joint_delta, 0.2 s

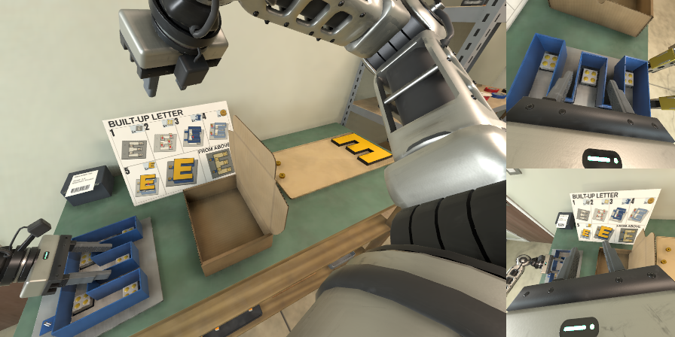R joints 118 49 -81 125 -105 88 71, 454 -151 438, 76 6 -64, 8 -100 0, 44. L joints 54 30 -62 62 -72 73 -85, 504 94 59, -14 -74 -66, -98 18 0, 64. Torso joints 463. Base. Head -39 39. Camera 106 -54 527, 60 -49 -63, -63 -77 0

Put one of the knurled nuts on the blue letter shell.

R493525504500512490469500 L506507501517500502516500
